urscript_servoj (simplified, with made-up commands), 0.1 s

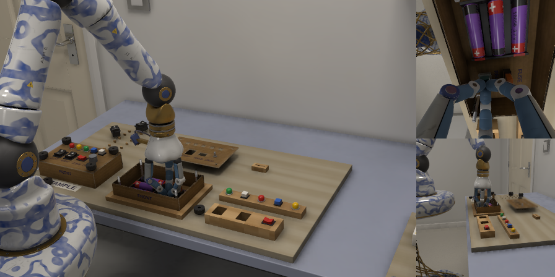R joints 3 25 -20 127 12 33 6, 378 -128 54, -6 -1 -100, 79 -61 -4, 2, tips 0 -9 146, 8 5 146, -8 5 146. Torso joints 535. Base. Camera -592 -832 766, 77 46 -44, 48 -87 -7
servoj([0.0511, 0.4340, -0.3489, 2.2213, 0.2046, 0.5729, 0.1066])
rq_move(251)
set_thumb([0.000, -0.009, 0.146])
set_index([0.008, 0.005, 0.146])
set_middle([-0.008, 0.005, 0.146])
set_torso([0.535])
set_base([0.000, 0.000, 0.0000])

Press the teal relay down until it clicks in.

servoj([0.0468, 0.4307, -0.3521, 2.2223, 0.1989, 0.5796, 0.1108])
rq_move(255)
set_thumb([0.000, -0.001, 0.142])
set_index([-0.002, -0.001, 0.140])
set_middle([0.002, -0.001, 0.140])
set_torso([0.534])
set_base([0.000, 0.000, 0.0001])
